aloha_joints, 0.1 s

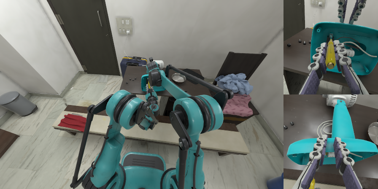R joints -17 30 112 -20 48 -154, 769 -22 213, 72 -4 -70, -4 -100 2, 17. L joints -31 37 158 -80 41 104, 656 0 160, 98 17 -11, 20 -91 37, 14. Torso joints 14. Camera 50 7 766, 64 6 -77, 9 -100 0
[-0.533, 0.644, 2.760, -1.404, 0.708, 1.822, 0.12, -0.294, 0.522, 1.961, -0.347, 0.830, -2.683, 0.15, 0.014]

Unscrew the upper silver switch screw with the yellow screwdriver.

[-0.537, 0.644, 2.755, -1.405, 0.713, 1.180, 0.00, -0.293, 0.526, 1.962, -0.339, 0.836, -2.685, 0.15, 0.013]
